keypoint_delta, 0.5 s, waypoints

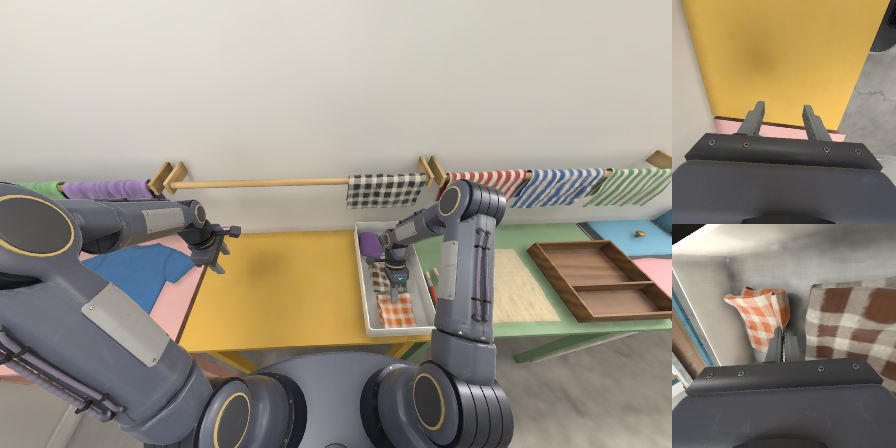R 205 772 328, 2 84 -54, -4 54 84, 3. L -345 590 366, -1 100 9, 4 9 -100, 55. Base. Head -3 49. Camera 802, 0 75 66, 100 0 0

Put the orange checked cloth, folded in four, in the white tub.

R499501506502492489501508512 L500500500 E499500
